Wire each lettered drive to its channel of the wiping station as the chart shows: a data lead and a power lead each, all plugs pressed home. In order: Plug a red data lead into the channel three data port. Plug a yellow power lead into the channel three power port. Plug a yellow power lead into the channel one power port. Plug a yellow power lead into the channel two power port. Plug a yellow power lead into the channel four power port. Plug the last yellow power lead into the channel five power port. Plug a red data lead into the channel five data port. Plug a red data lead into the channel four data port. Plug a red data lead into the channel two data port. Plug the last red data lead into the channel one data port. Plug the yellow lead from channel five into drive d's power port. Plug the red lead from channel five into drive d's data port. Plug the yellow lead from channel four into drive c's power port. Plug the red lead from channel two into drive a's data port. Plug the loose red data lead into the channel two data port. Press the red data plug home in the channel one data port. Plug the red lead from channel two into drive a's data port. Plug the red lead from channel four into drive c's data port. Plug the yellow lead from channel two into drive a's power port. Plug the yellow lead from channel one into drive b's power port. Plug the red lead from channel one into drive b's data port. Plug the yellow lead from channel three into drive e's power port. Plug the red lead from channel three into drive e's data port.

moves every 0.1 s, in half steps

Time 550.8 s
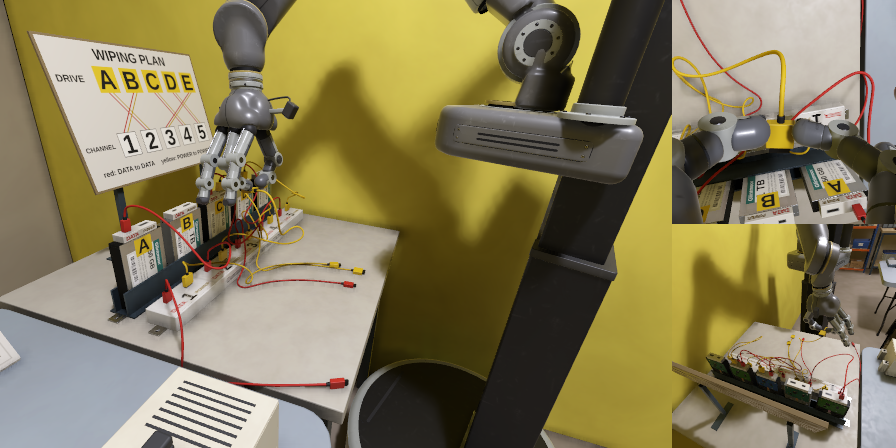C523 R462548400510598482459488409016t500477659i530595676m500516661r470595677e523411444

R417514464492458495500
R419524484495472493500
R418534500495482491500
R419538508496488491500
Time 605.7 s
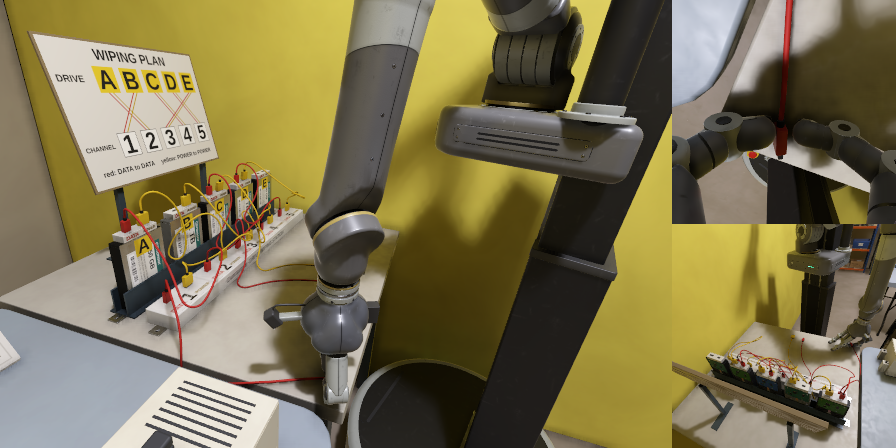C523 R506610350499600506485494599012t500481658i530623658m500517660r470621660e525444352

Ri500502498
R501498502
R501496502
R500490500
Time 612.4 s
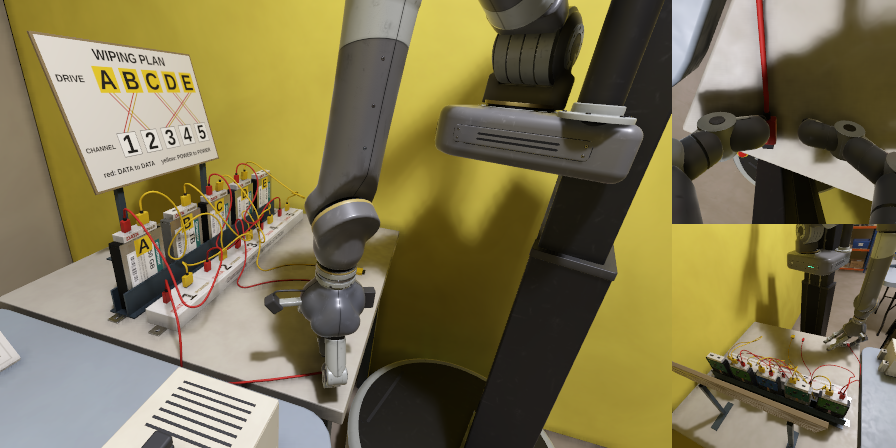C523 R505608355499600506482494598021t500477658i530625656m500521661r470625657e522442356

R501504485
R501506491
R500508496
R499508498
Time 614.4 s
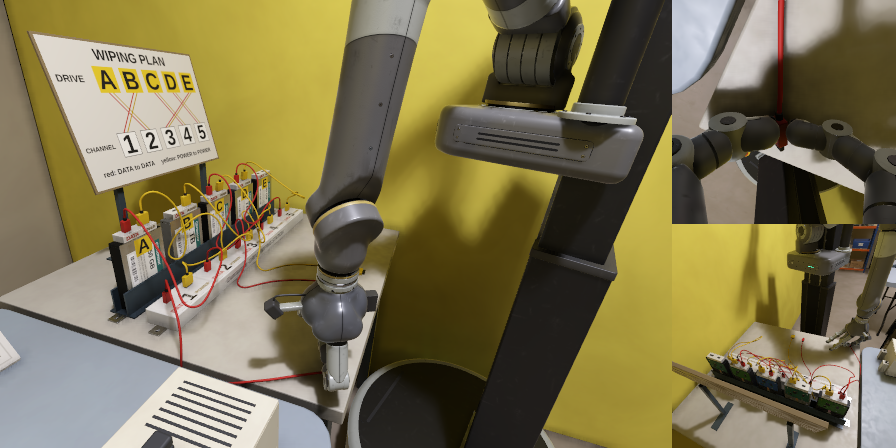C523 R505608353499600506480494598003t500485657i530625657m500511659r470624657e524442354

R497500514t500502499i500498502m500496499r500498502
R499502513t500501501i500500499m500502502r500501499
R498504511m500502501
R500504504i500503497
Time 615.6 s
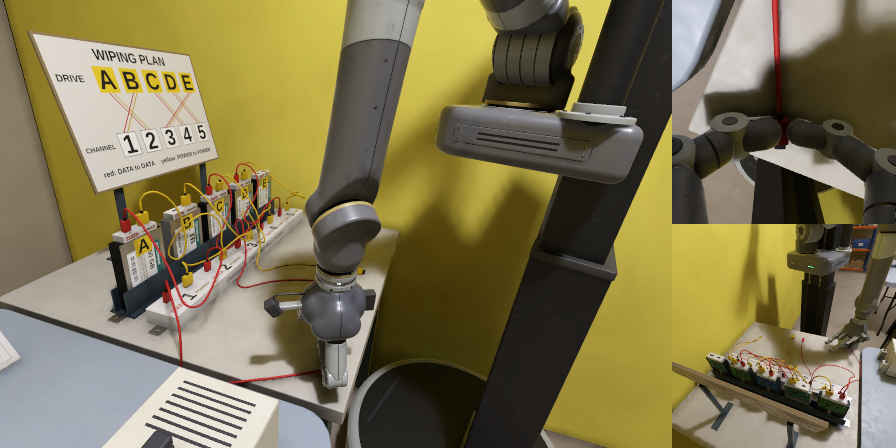C523 R505609355499600506480494598003t500486658i530617663m500512660r470622659e523442355

R501504497
R501504497
Rt500499501
R500504500t500496502i500506495m500502500
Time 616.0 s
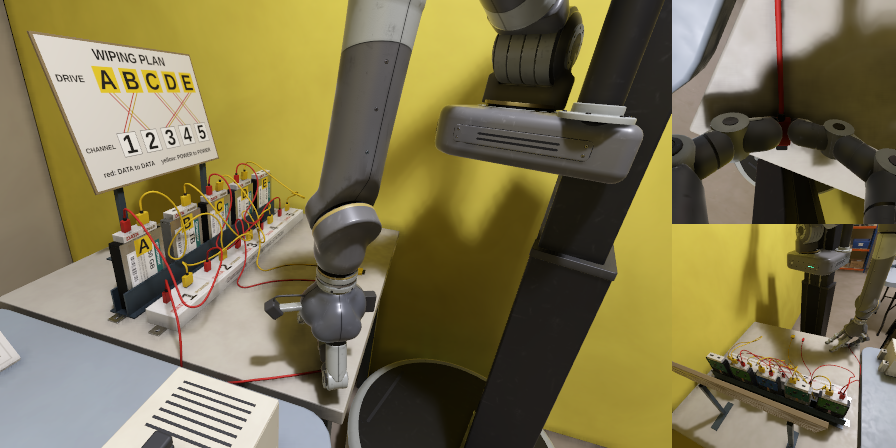C523 R505609354499600506480494598004t500486657i530616665m500513660r470622659e523443355

hold
R500504500t500495502
R500506500t500495503i500505496
Rt500495503i500505496
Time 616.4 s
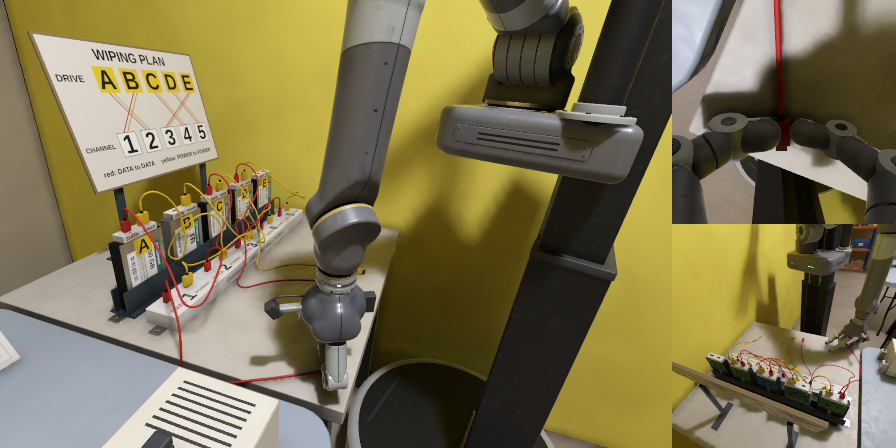C523 R505609354499600506480494598006t500485656i530620661m500515660r470622659e523443355

Rt500494504i500505496
Ri500504496
hold
R501506497t500494505i500503497
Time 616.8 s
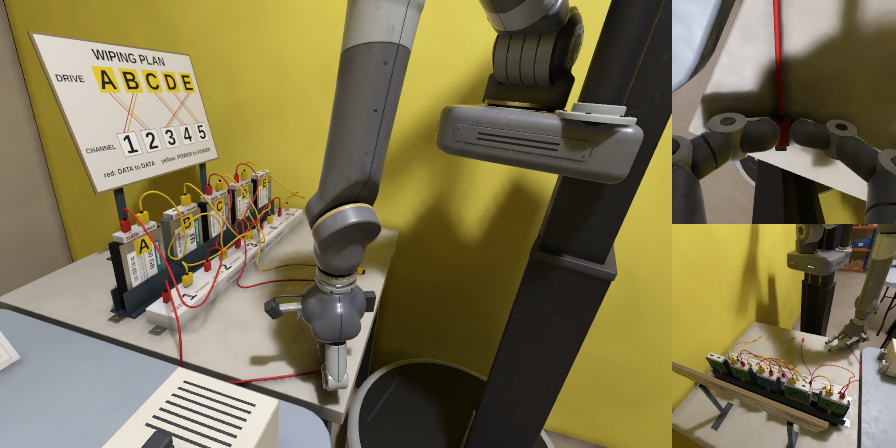C523 R505609354499600506480494598007t500485656i530622660m500515660r470623659e523443355

Ri500505496
Rt500493506
Ri500502498
R500506500t500493506
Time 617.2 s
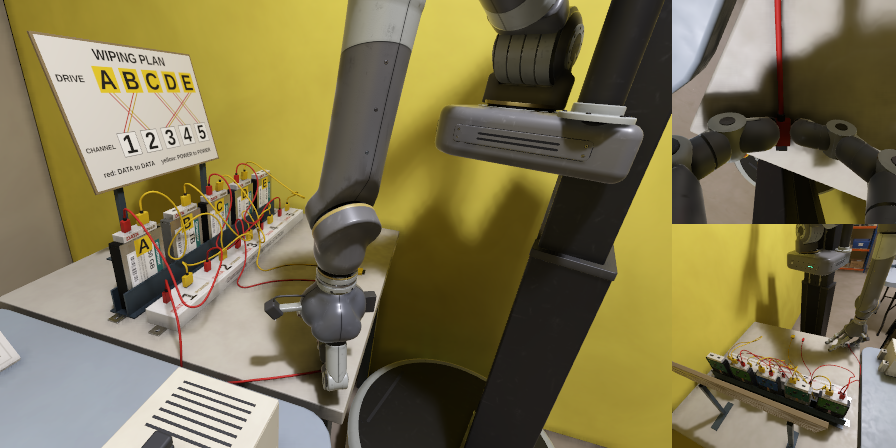C523 R505609354499600506480494598007t500484656i530625657m500515660r470623659e523443355

Rt500493506
R501506497
R501504497t500492507
R500504496
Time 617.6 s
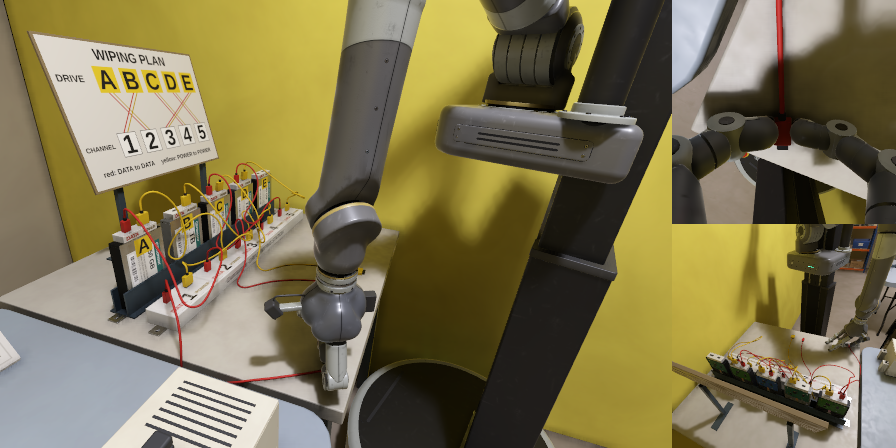C523 R505609354499600506480494598009t500483658i530625657m500515660r470623659e523443355

hold
R501508497
Rt500502499
Rt500504497
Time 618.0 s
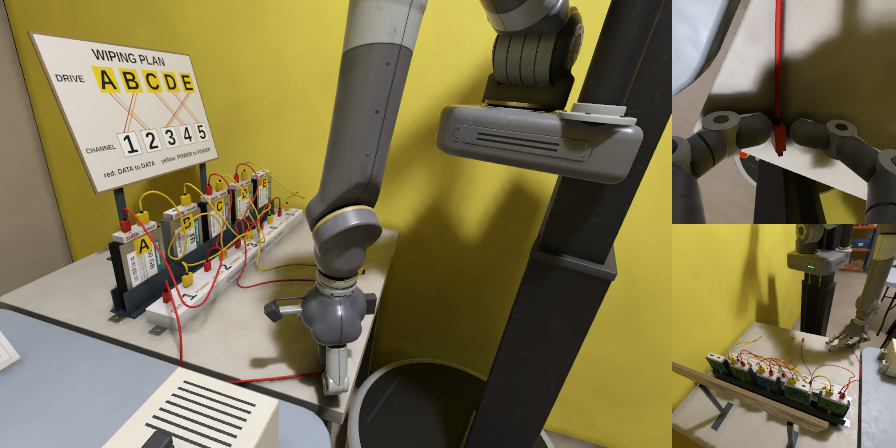C523 R505610353499600506480494598013t500479662i530625657m500515660r470623659e523443354

R500502500t500505496
hold
R501500502
R501500502
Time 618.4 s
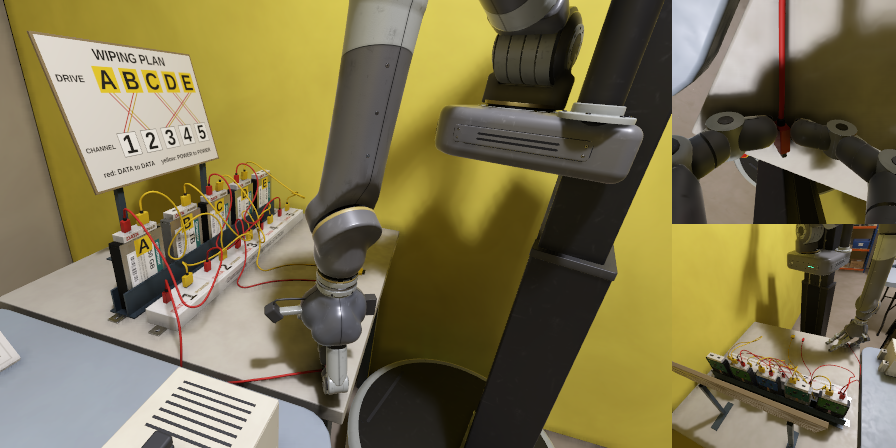C523 R505610353499600506480494598010t500482658i530625657m500515660r470623659e523444354

hold
Rt500501499m500499499
hold
hold
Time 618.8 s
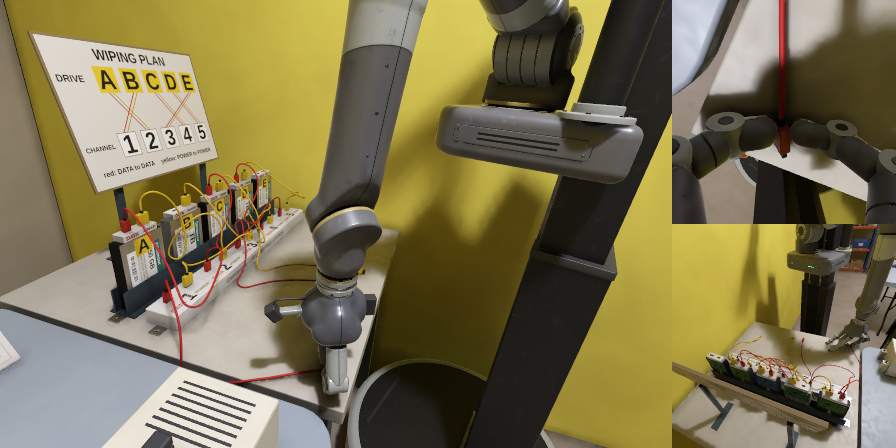C523 R505610353499600506480494598009t500483658i530625657m500515660r470623659e523444354

Rt500501499m500499500
hold
R500496500500498500500
R500494500
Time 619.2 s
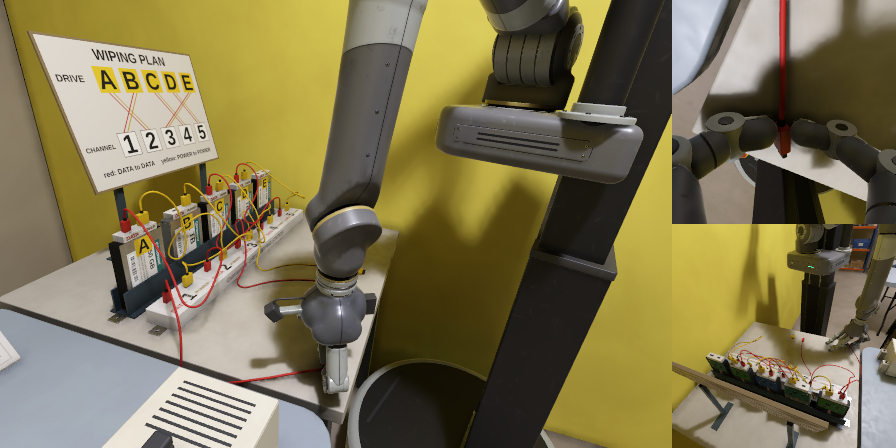C523 R505609353499600506479494598009t500483658i530625657m500515660r470623659e523443354

R500490500500498500500t500502499
R500488500m500497499r500502498
R498492505500498500500t500506497i500495504m500491495r500499501
R497496510t500509495i500493506m500485492r500495504
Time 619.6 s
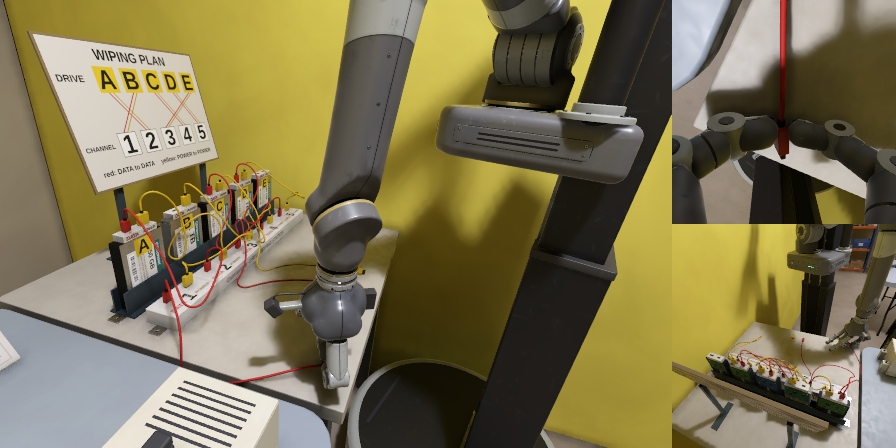C523 R505608354498600506478494597007t500483658i530624658m500513659r470622659e523441355

R497500514t500510494i500493506m500486492r500492506
R497502514i500492506m500488494r500491507
Rt500509495i500492506m500490496r500492506
R500504500i500492506m500491497r500492505
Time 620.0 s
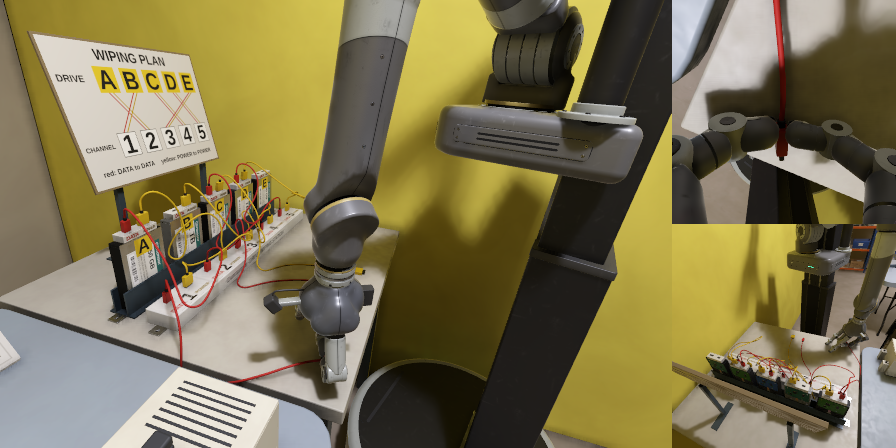C523 R504608356499600506478494597004t500484658i530613666m500511658r470611668e522441356

R502504495t500508495i500492505m500492497r500493505
R503500492t500507496i500492505m500493498r500494504
Rt500506496i500492505m500494498r500495503
R499500498i500492504m500495498r500499500
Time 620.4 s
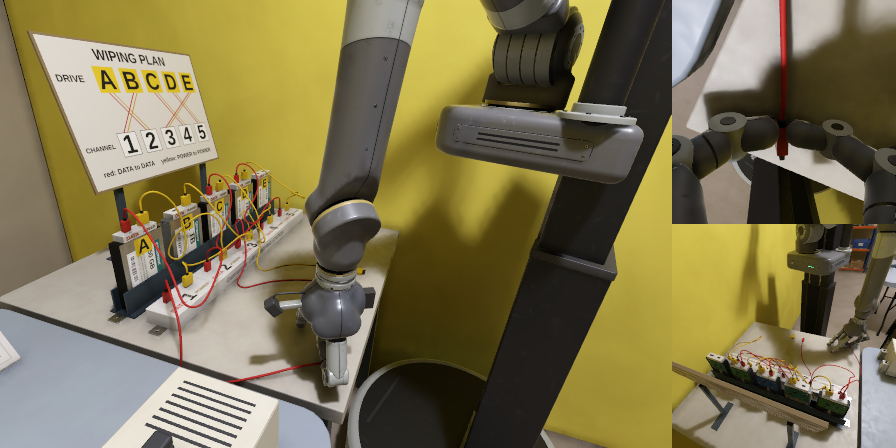C523 R505608355499600506478494597004t500484658i530603673m500512658r470603673e523442355

Rt500505497m500495499r500499500
R500500500i500496502m500496499r500498501
Ri500496502r500496502
Ri500496502m500496499r500496502
R500502500i500497501r500497501
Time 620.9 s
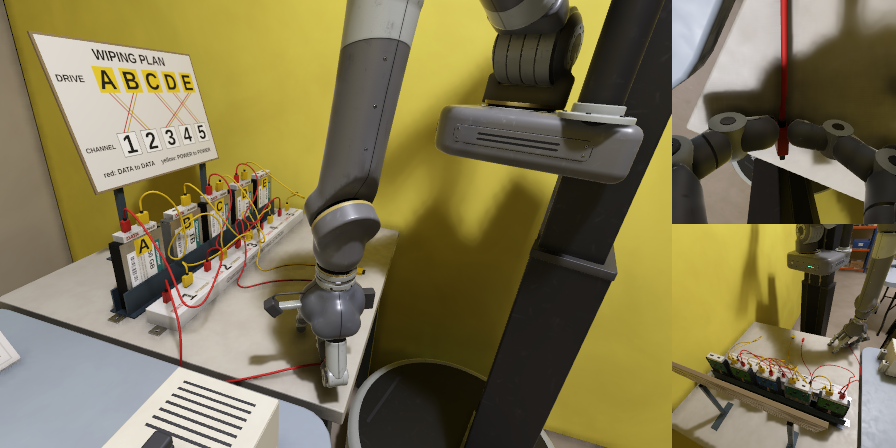C523 R505608355499600506478494597005t500484658i530596676m500512659r470601674e523442355

R501506502t500504497r500497501
R501508502m500496499r500497501
R501506502m500497499r500496502
R501506502t500503498r500497501
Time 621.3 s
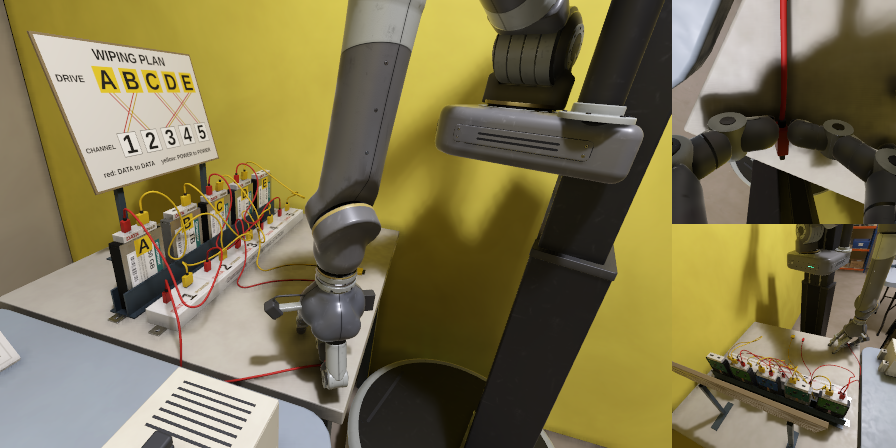C523 R505609355498600507478493597005t500484658i530596676m500512659r470598675e523443354

Rt500501499m500499500r500499500
Rt500499500m500501500r500501500
Rt500498500m500502500
Rt500497500m500503500
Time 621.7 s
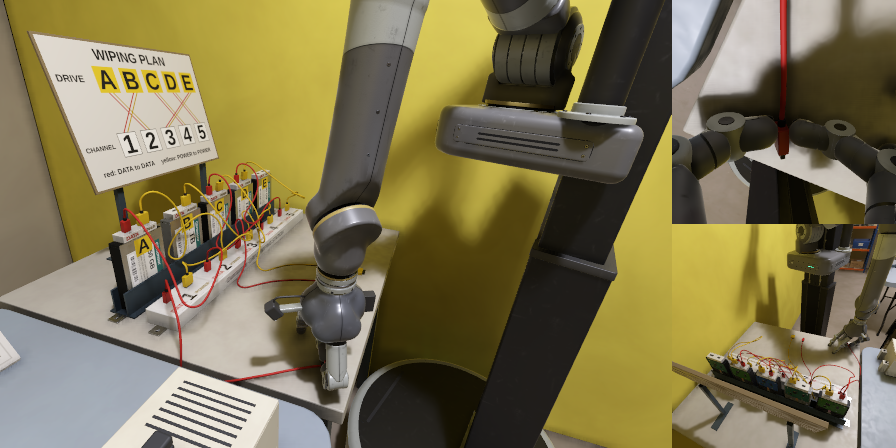C523 R505609355498600507478492597008t500483658i530596676m500514660r470599675e524443354

Rt500495500m500504500
Rt500496500
hold
hold
R499502503
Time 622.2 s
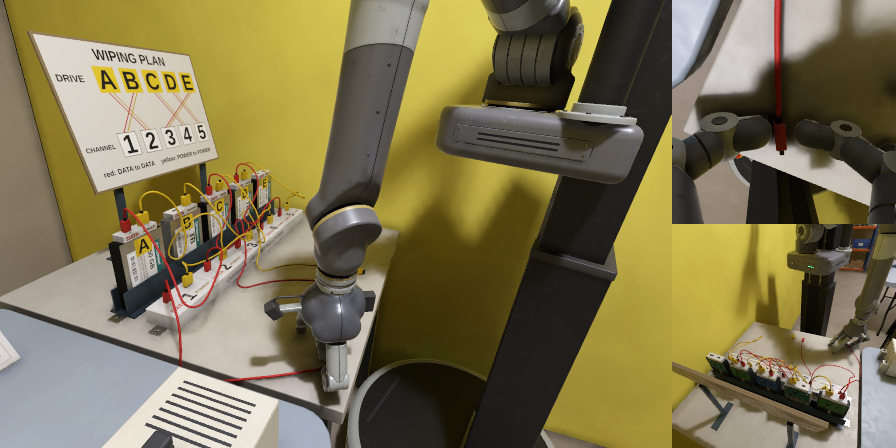C523 R505609355498600507478492597016t500479658i530596676m500518660r470599675e524443354

R499500503r500500499
R500496504
R500492504r500500499
R499492503
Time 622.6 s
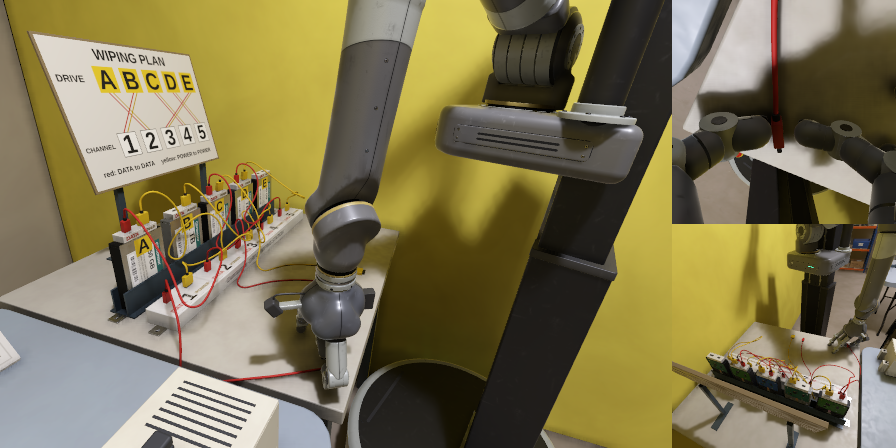C523 R505609355498600507478493597017t500478658i530595676m500518660r470598674e523442355

R501494502i500510495r500508496
R500496500i500519489r500517491
R500498500t500501500i500520488m500501500r500516490
Ri500518488r500515489
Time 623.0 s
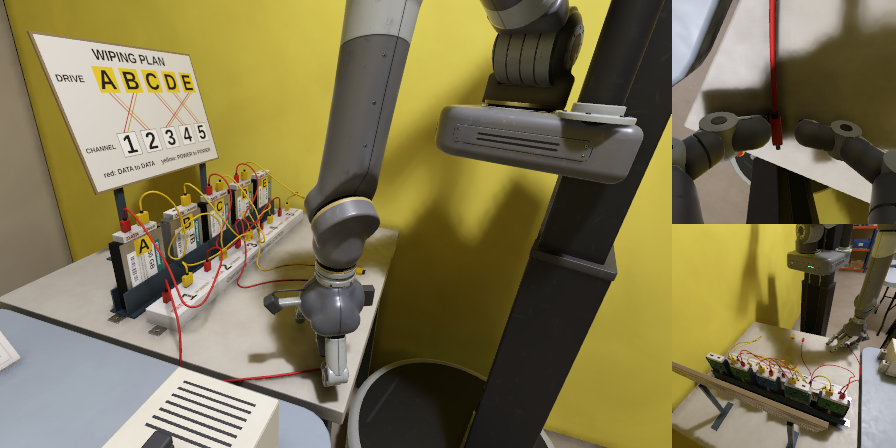C523 R504608356498600506478494597017t500478658i530608669m500518660r470610668e523441356

Ri500511491r500511491
Rt500504500i500508493m500496500r500509493
R499500498500496500500t500505500i500503497
R500500496500492500500t500505500m500495500
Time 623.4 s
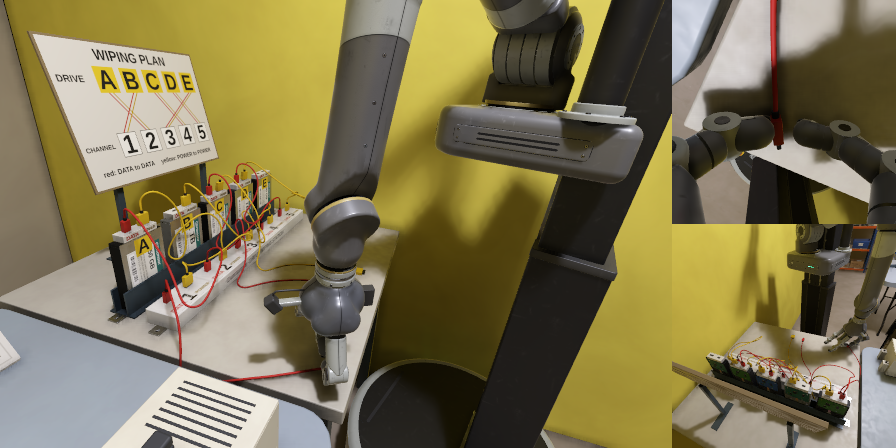C523 R504608356499600506478494597013t500480658i530620661m500517660r470624657e523441356

R500500496500492500500t500504500m500496500
R500500496500492500500t500501498i500503497m500496498r500498501
R499500498t500502500i500504496m500499500r500499500
Rt500502498i500503498m500495498r500498501
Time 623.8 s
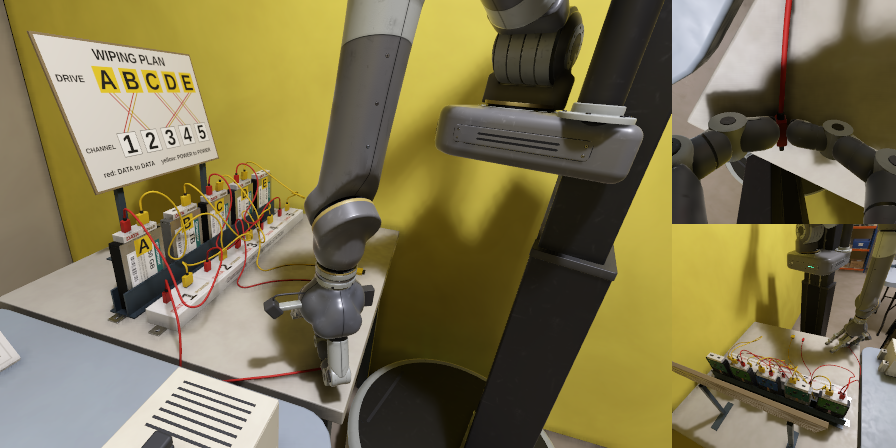C523 R504608355498600506471494596004t500484657i530620661m500512659r470623658e523441355

Rt500501500i500505496m500500501r500502499
R499500503t500502499i500502498m500496499r500500501
R498500505t500500501i500502498m500502501r500501499
R499500509i500502498m500502501
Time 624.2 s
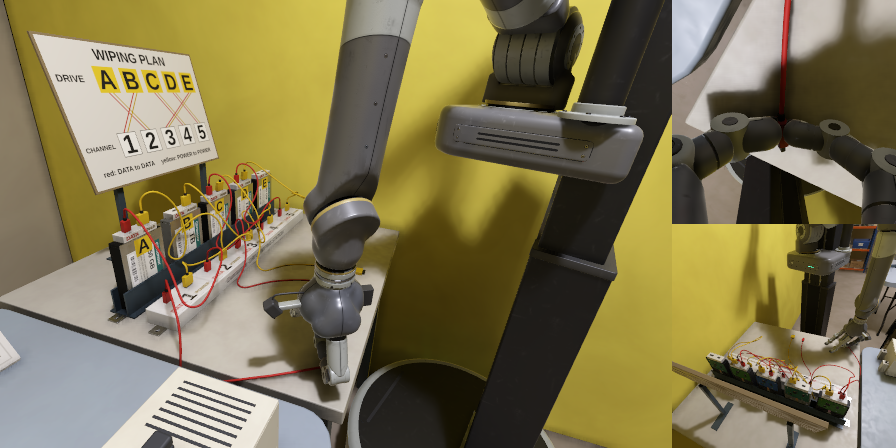C523 R504608355498600506472494596000t500486657i530622660m500510659r470624658e523441356

R499498509r500501499
R497500508r500503497
R497500508r500503497
R497502510r500505496
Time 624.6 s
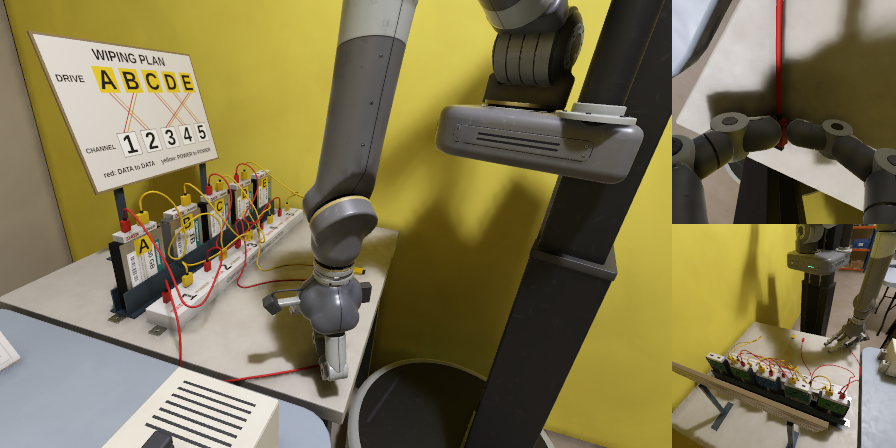C523 R504608357498600506472494596003t500486658i530623659m500512660r470621661e521441357

R499502509
R500504506r500504496
Rr500501499
R500500496
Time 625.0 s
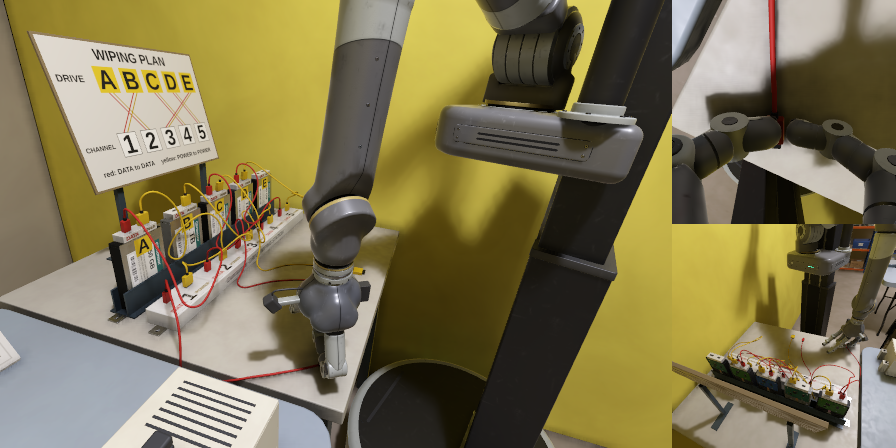C523 R503608358498600506472494596003t500485658i530623659m500512660r470625657e521442358

R502500493
R502500493
R502500495
R501500497
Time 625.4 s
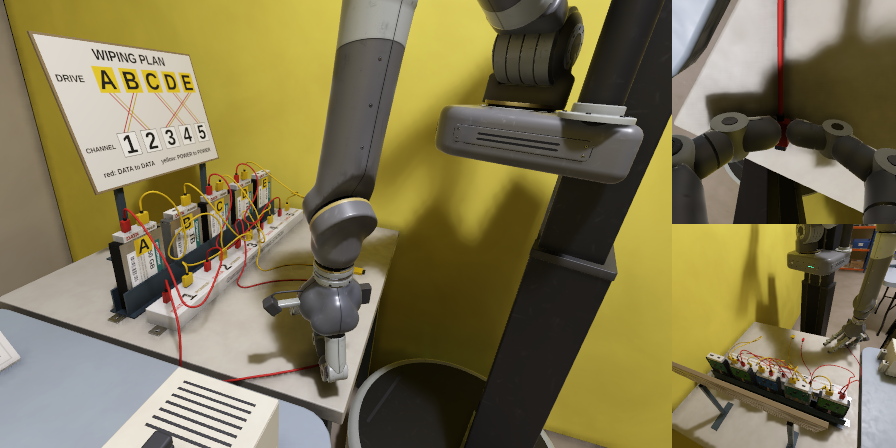C523 R504608357498600506472494596003t500485658i530623659m500512660r470625657e521442357

R501500497
hold
hold
hold
hold
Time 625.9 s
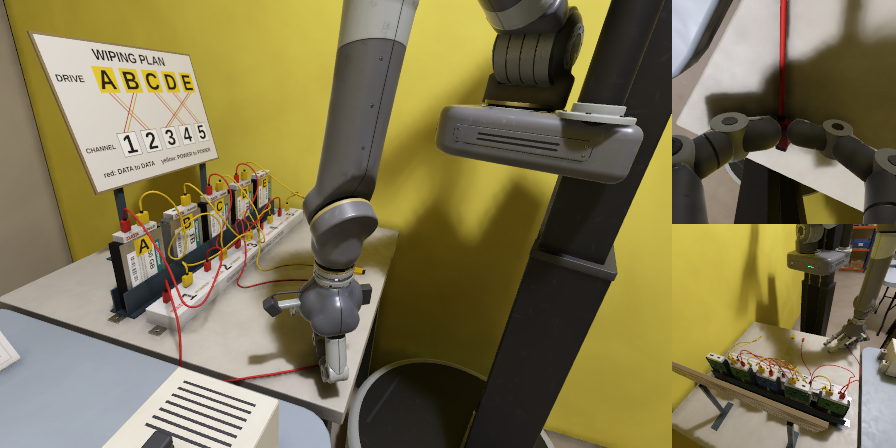C523 R504608357498600506472494596003t500485658i530623659m500512660r470625657e522442356

R501500502
R499500503504500500500
R500500504510500503500
R500500504513500506500e539510457
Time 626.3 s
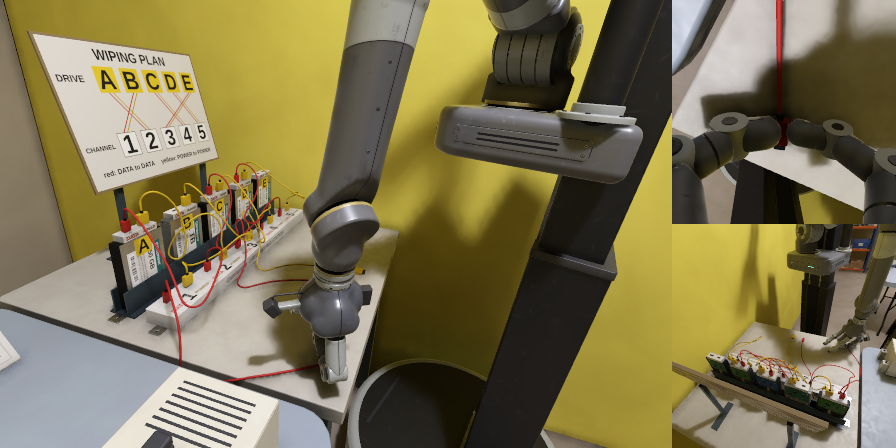C523 R504608357497599511472489595003t500485658i530623659m500512660r470625657e525443353

R501502502510500505500
R498502501507500502500
hold
hold
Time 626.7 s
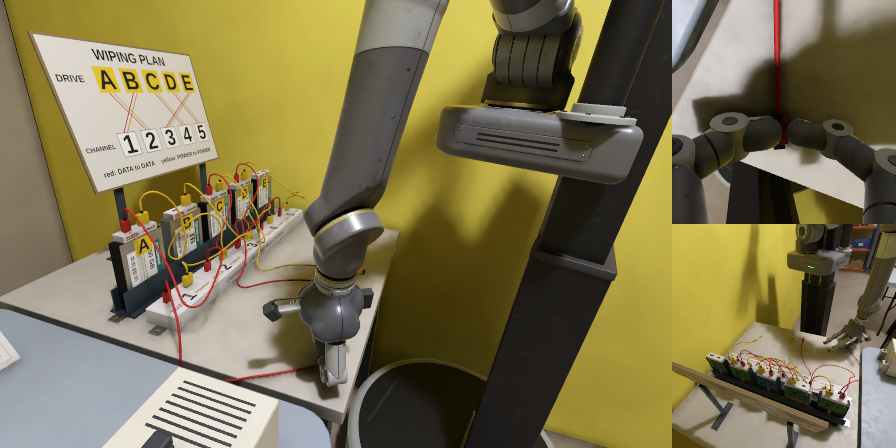C523 R503609358496599515472484595003t500486657i530623659m500512660r470625657e529444348

hold
hold
R502500499503498501500
R502500499507498502500t500500501
R502500499510500503500
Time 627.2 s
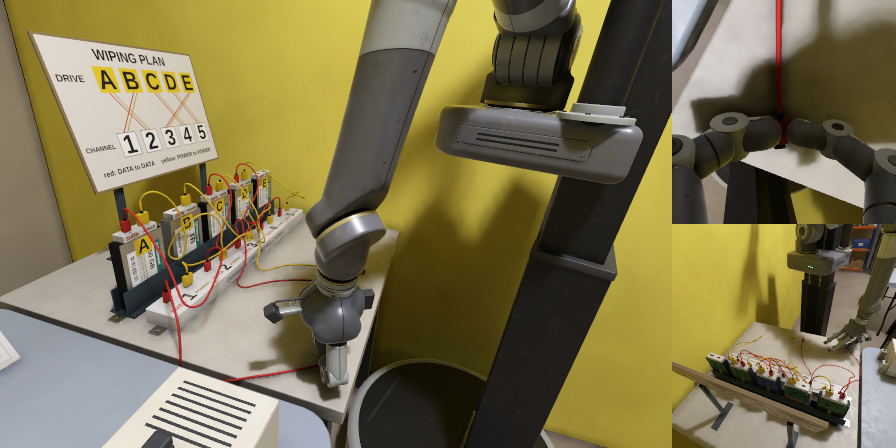C523 R504608357495598517471482594003t500486657i530623659m500512660r470625657e531445346

R500500500508502503500
R500500500505500502500
Rt500499501
hold
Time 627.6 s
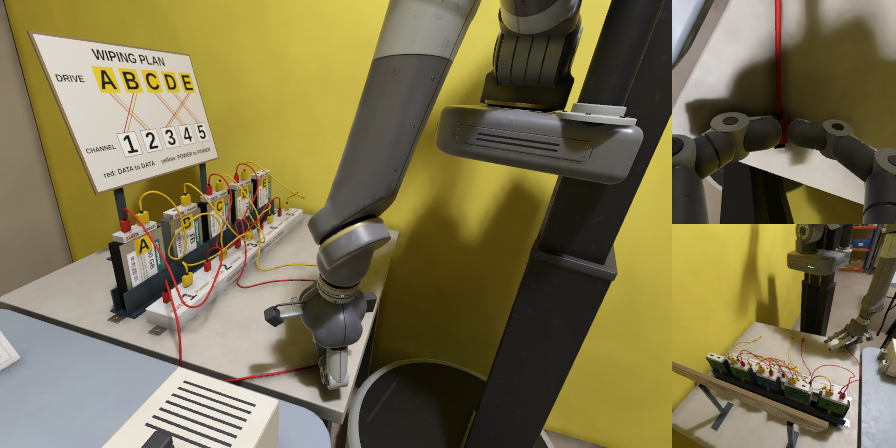C523 R503608357494597521472478593003t500486658i530623659m500512660r470625657e535446342

Rt500504500i500502498m500496500
Rt500505500m500495500
hold
Rt500501499i500502498m500498499r500499501
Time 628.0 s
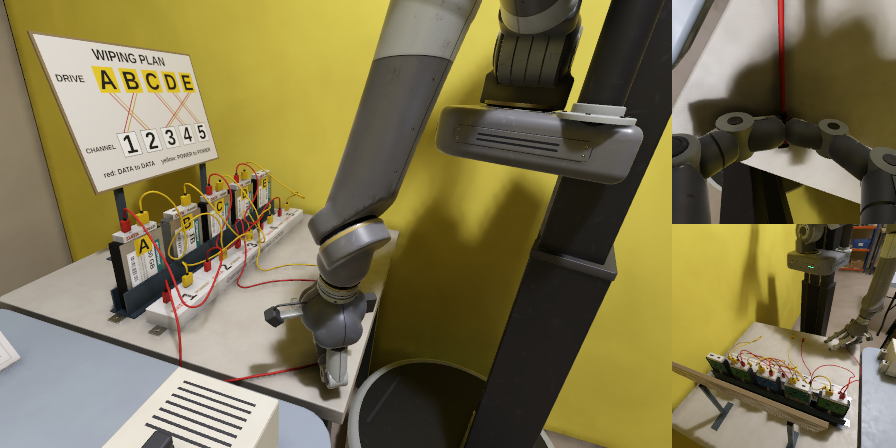C523 R504608357494597521472478593000t500489658i530622660m500509660r470625657e536446342

Rt500501499i500499500m500497498r500494505
Rt500502499i500498502r500493506
Rt500502499i500498502r500493506
Rr500493505
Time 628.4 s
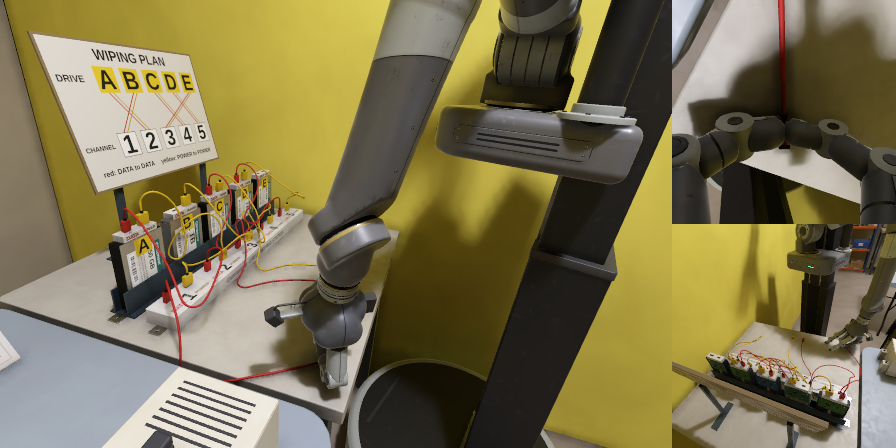C523 R503608358494597521472478593000t500489658i530618663m500509660r470618663e536446342

Ri500499500
R500500500497500499500
R498500501495500498500i500498501r500497502
R499500503490498497500t500505497i500495503m500491495
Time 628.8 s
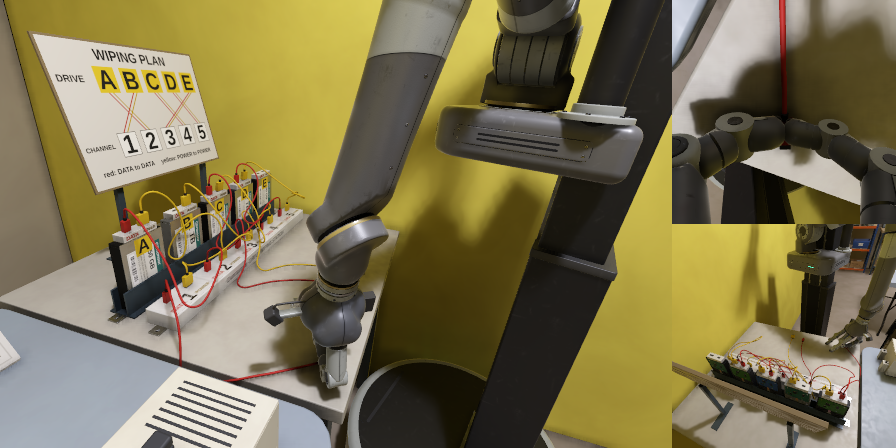C523 R503609357494598519471480594000t500489658i530616664m500509660r470612666e534445344

R499500503486498497500t500509494i500492505m500484491r500495503
R498500501485496495500t500511493i500492505m500482489r500492505
R498500501485496495500i500492505r500492505
R498500501488498496500i500492504r500492505
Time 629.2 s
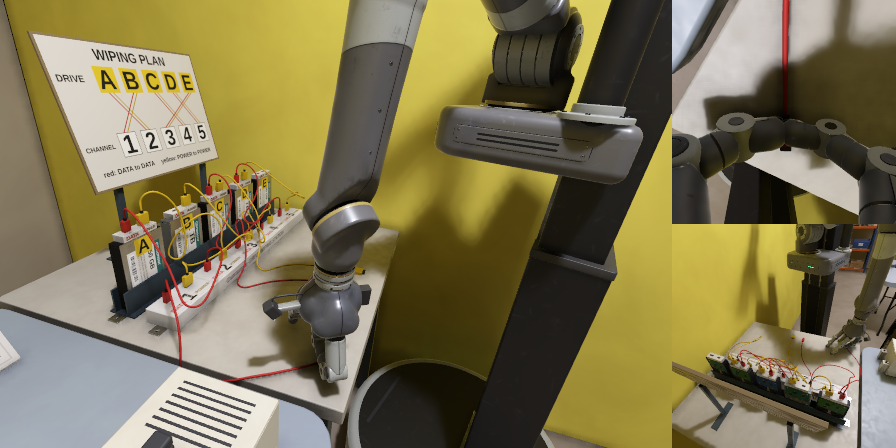C523 R503609357497600508468491594000t500490657i530606670m500507659r470604671e524443354

R498498501492500497500i500494504r500493504
Rt500507496i500502499m500488493r500502499
Rt500500499i500515491m500498498r500516490
Rt500495501i500519487m500506501r500519488
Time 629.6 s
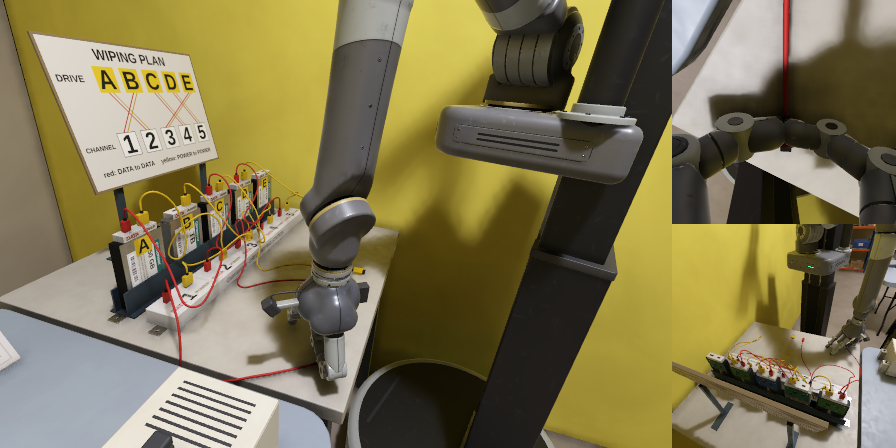C523 R503608357498600506468494595000t500489657i530612667m500508659r470611668e520442358

Rt500494501i500517487m500506501r500516489
Rm500505501r500510491
Rt500498500
R500502500m500501500r500505496
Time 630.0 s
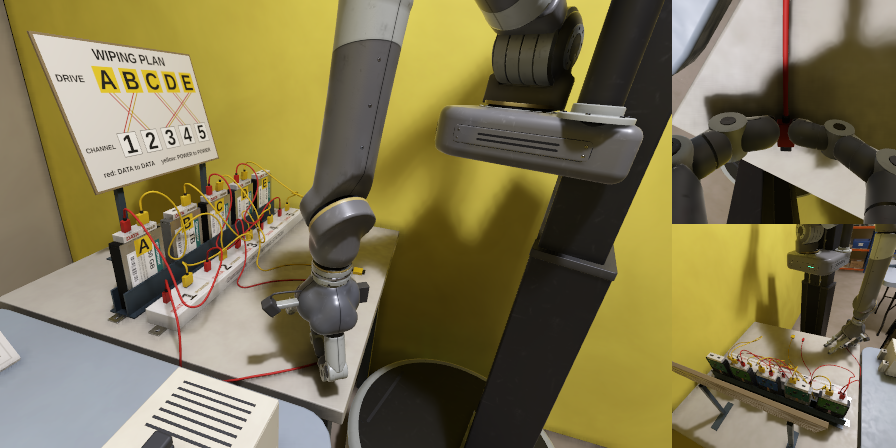C523 R503609357498600506468494595006t500484658i530624657m500514660r470620661e520442358

Rr500503497
R501504502m500499500
Rt500501500r500505496
R500502500r500503497
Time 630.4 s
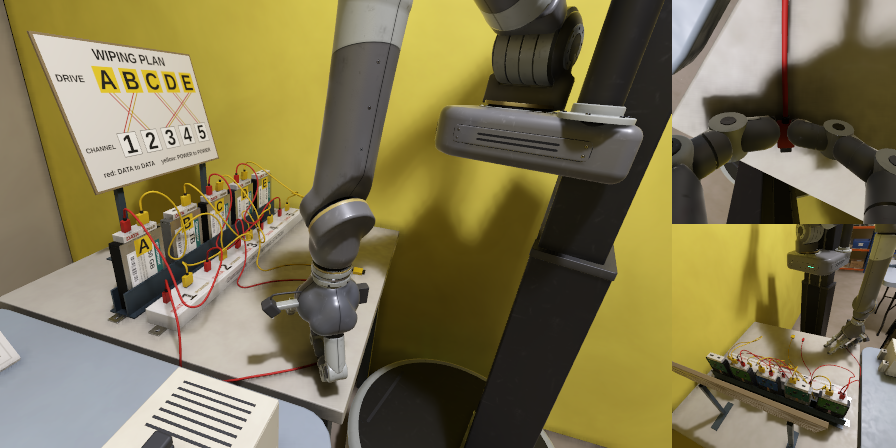C523 R503609357498600506468494595005t500485658i530625657m500513660r470620661e520443358

hold
Rm500500501r500505496
Rr500505496
Rm500500501
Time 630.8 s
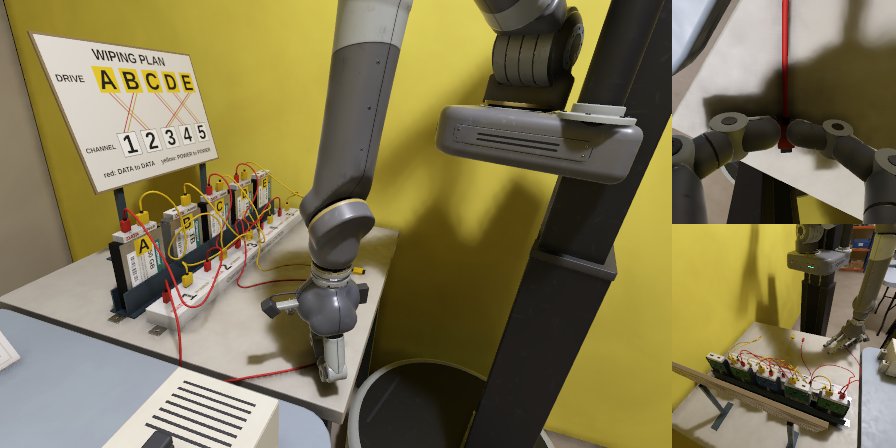C523 R503609357498600506468494595004t500485658i530625657m500512659r470623659e520443358

R502502499503500501500r500503497
R502502499505500502500
R502504499510500503500
R502504499512500504500m500501502
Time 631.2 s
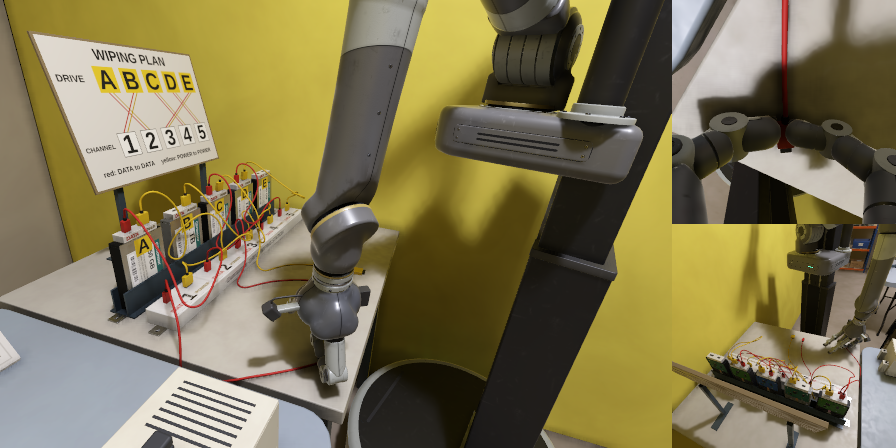C523 R503609357497599511468488594003t500485658i530625657m500511659r470624657e524443353

R501504497512500504500
R499504498508500503500t500498500m500504502
R500504500503498503500m500505502
hold
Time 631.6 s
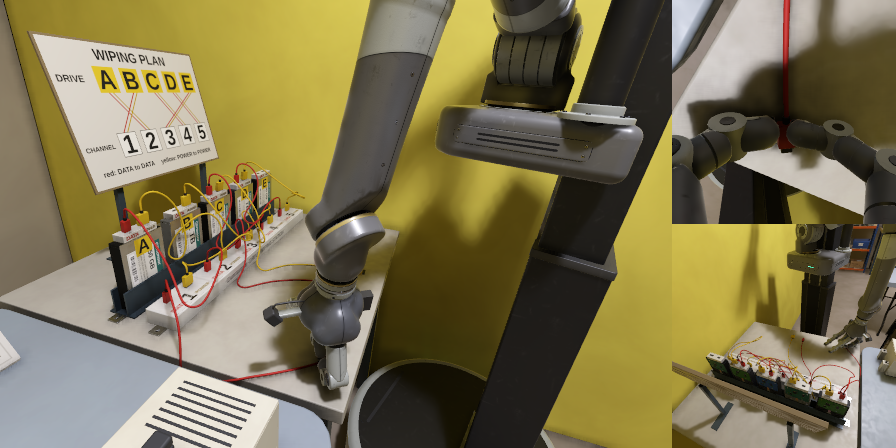C523 R503609357494599516468483593006t500484658i530625657m500513659r470624657e530445347

R500502500m500505503
Rm500505503
R499502503m500505503
hold
R498504505497502499500m500504503
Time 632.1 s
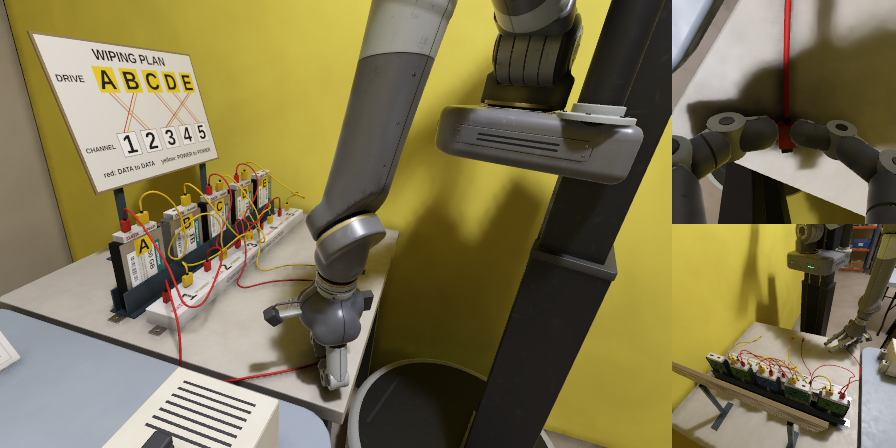C523 R503609357494599516468483593008t500483658i530625657m500515659r470624657e530445347

R498504505495502498500
R498504505m500504504
R500504504497498499500
hold
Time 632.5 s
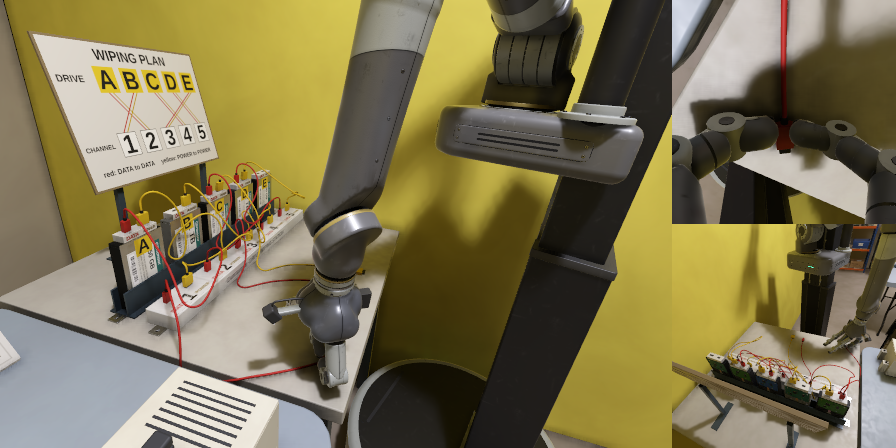C523 R503609358495599513468486594008t500483658i530625657m500514659r470624657e527444350

hold
Rm500505505
hold
Rm500506505
Rm500506505
hold
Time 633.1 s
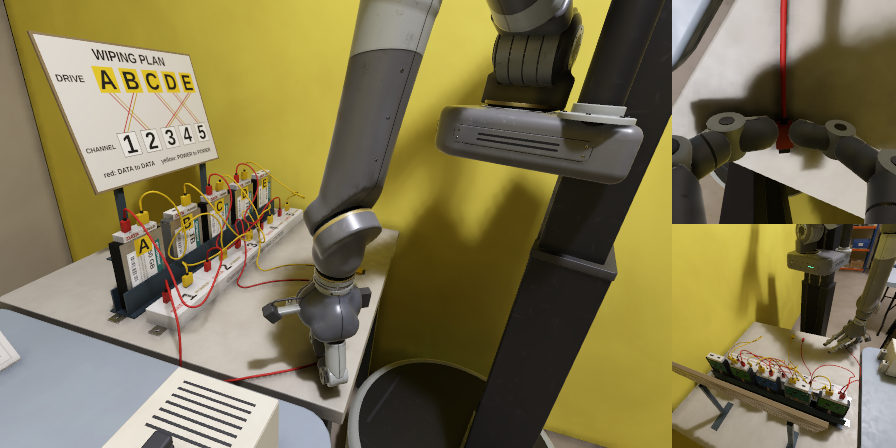C523 R503609358495599513468486594007t500483658i530625657m500514659r470624657e527444350

hold
R500504504497496499500m500507505
R500504504496494500500
R500506504496494500500m500507505
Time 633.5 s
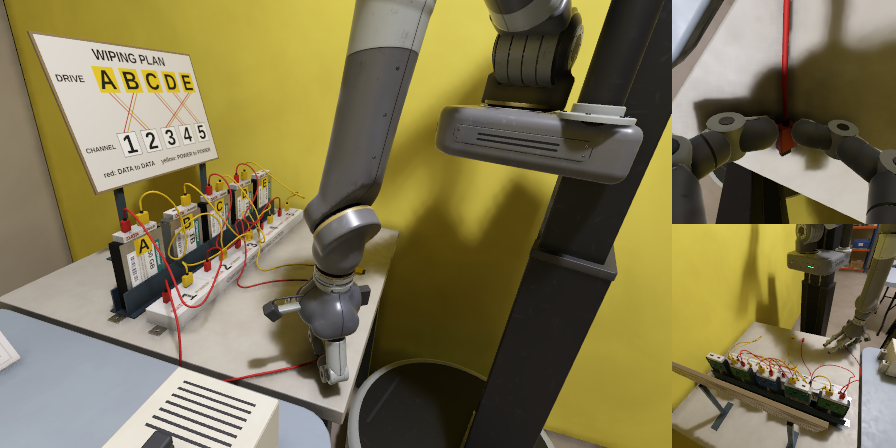C523 R503609358495599511465488593012t500483658i530625657m500518662r470624657e526444351

R501506502497492497500m500505505
Rm500498499
R498500501498498501500m500495496
Rm500495496
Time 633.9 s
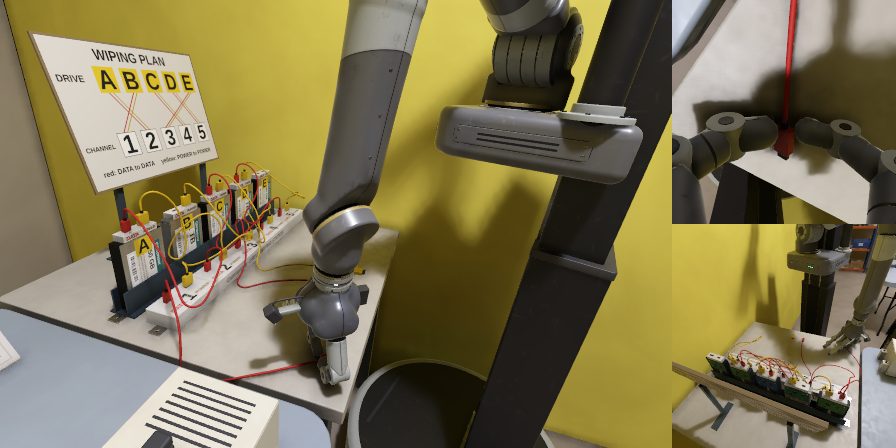C523 R503610358496599510462489592011t500483658i530625657m500518662r470624657e523444353

Rm500496497
Rm500497498
hold
Rm500498499
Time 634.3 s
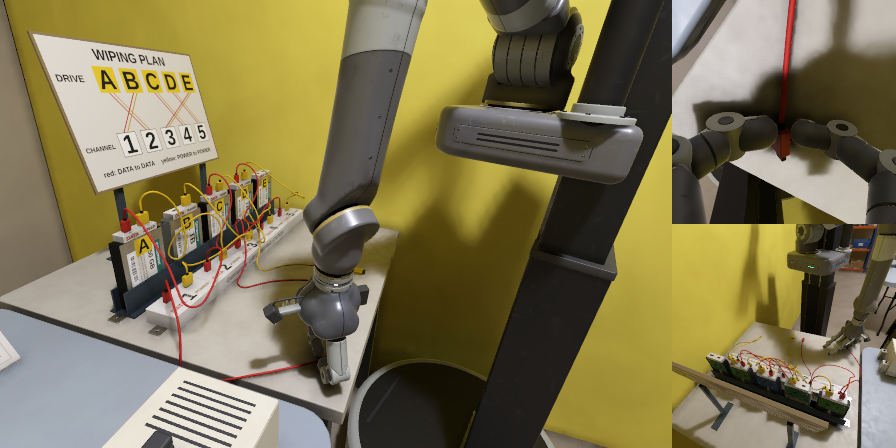C523 R503610358496599510462489592009t500483658i530625657m500515660r470624657e523444353

Rm500498499
hold
hold
hold
